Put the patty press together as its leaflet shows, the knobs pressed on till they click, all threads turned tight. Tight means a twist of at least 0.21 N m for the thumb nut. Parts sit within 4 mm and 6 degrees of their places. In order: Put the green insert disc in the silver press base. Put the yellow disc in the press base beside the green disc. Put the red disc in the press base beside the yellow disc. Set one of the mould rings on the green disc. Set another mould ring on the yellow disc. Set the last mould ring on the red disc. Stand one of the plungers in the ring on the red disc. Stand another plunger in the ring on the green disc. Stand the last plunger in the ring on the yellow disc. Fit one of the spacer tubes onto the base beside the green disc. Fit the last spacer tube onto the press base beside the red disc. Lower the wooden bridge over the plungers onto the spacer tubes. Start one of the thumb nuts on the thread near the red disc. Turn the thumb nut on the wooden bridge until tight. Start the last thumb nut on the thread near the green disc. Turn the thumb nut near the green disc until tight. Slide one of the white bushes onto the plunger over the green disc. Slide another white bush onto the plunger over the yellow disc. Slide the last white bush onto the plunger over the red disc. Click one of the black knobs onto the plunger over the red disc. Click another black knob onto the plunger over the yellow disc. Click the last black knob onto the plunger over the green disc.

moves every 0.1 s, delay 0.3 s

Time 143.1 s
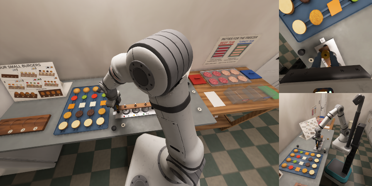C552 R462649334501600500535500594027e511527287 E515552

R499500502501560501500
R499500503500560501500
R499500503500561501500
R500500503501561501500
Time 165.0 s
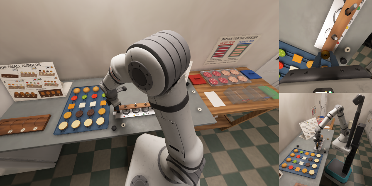C552 R462650333500600499554499416027e511527288 E515552

R501500501501552500500
R501500501500535500500
R500500501500516500500
hold
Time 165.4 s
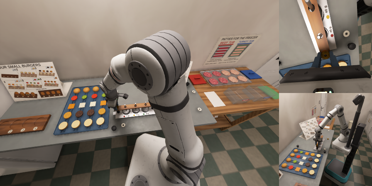C552 R462650334500600500485500401028e511527288 E515552

hold
R500500501501502500510
R500500501501502500509
hold
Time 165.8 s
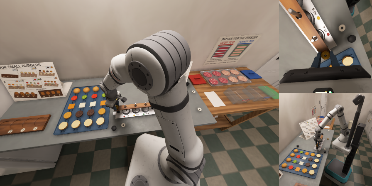C552 R462650334500600500465500406029e511527288 E515552

hold
R501498500500500500500
R502490500500499500500
R505480499500496501510
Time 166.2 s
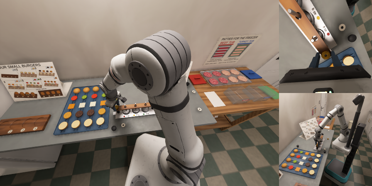C552 R462650334500600500464500407038e511527288 E515552

R514475497500490501500
R526476496500482502500
R538482494500474503500
R545487493501468504500
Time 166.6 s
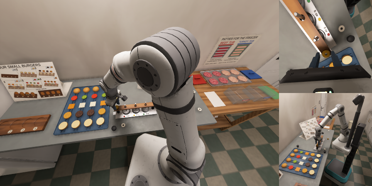C552 R463645334499600500467500406038e513525286 E515552

R548493492500466504500
R548497492500465503500
R548499492499466503500
R547500492499466503500
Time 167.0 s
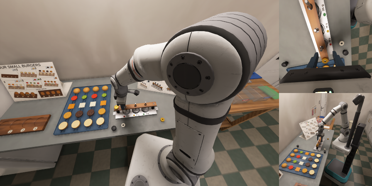C552 R478638331494600500504500400048e526519278 E515552

R548500491498466503500
R549500491498465502500
R552500491497463502500
R554500490496462502500
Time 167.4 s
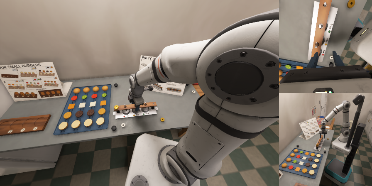C552 R498638328490599495550501413048e536516272 E515552

R557502490496460501500
R559505490496459501500
R556519490496461500500
R550534492496466499500
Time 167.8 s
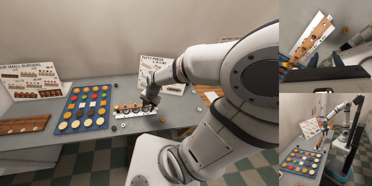C552 R519638323490598485586501449048e543515268 E515552

R539544495496474498500
R528545497497481498500
R517538497499488499500
R509528499500493499500
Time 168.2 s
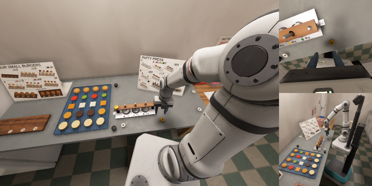C552 R540647319498597477600501497048e545516274 E515552

R504514500
R501505500
hold
hold
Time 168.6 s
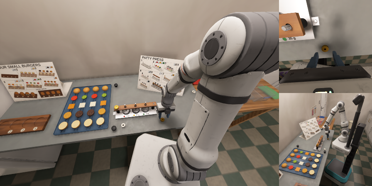C552 R547661318503597475599500513048e546520290 E515552

hold
R499506499
R499513499
R499519499
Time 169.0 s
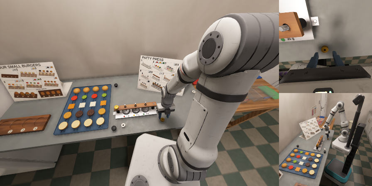C552 R547661318503597476599500513048e546521291 E515552

R499520500
R499517499
R500512499
hold
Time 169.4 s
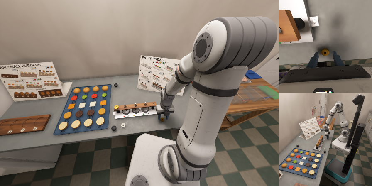C552 R546667318503597475599500513048e546523296 E515552

hold
hold
R500500500500500500470
hold
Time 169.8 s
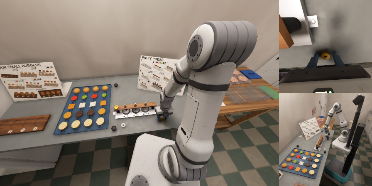C552 R546671318503597476599500513048e546526302 E515552

R500500500
hold
hold
hold
hold
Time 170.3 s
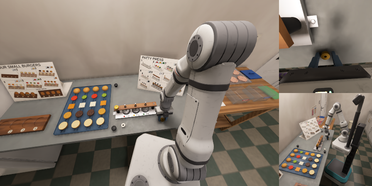C552 R546671318503597476599500513037e546526302 E515552

hold
R500489501
R499475502
R496457506
R493444510
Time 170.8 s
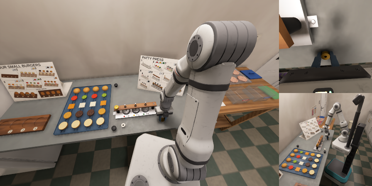C552 R546671318503597476599500513028e546526302 E515552

R490437516
R487438521
R481448533
R474463545
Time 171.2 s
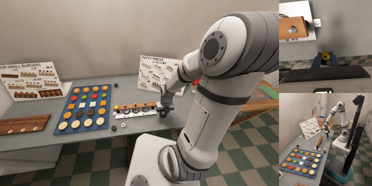C552 R545656320503597476599500513028e546519286 E515552

R469483553
R470499552
R480513534
R491520515
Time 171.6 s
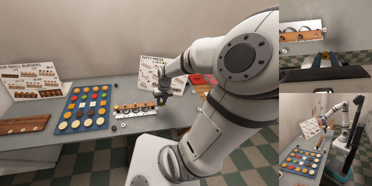C552 R538635333503597476599500513028e544517278 E515552

R498515502
R500506500
hold
hold
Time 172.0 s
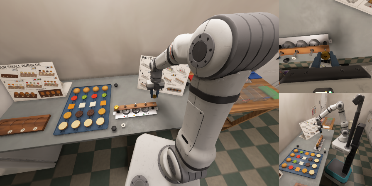C552 R530638347503597475599500513028e541521291 E515552

hold
R501506493
R501512487
R502517485
R501517488
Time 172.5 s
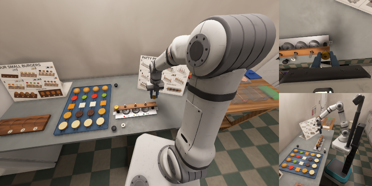C552 R529639347503597476599500513028e540522292 E515552

R501515493
R500511497
R500506499
hold
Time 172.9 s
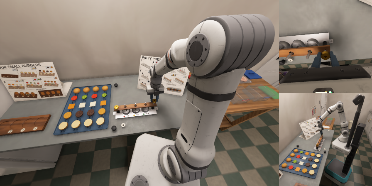C552 R530645342503597476599500513028e540522293 E515552

hold
hold
R500501500
R500502500500500500514
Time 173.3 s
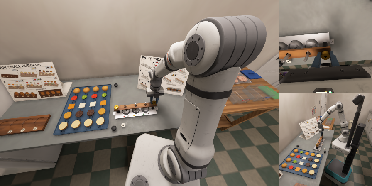C552 R530649342503597476599500513028e540523294 E515552

R500502500
hold
hold
R500500500500499500500
R501500500500496500500
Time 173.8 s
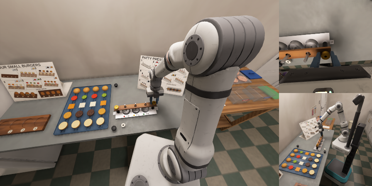C552 R530649342503597476599500513038e540523295 E515552

R501499500501492500500
R501498500502486501500
R500498500503480501500
R501498500504473501500
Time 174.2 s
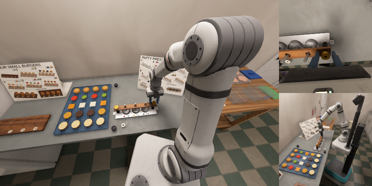C552 R530649342504597476599500515042e540523295 E515552

R501498501505467502500
R501497500506462504500
R501497500505459504500
R500498500505458505500
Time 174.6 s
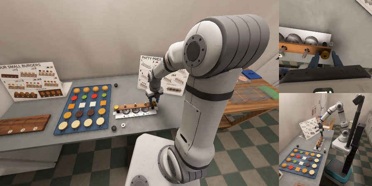C552 R530649342508598481592500540042e539522292 E515552

R499500500504458505500
R499501499503460506500
R499501499502464505500
R499500500501470505500
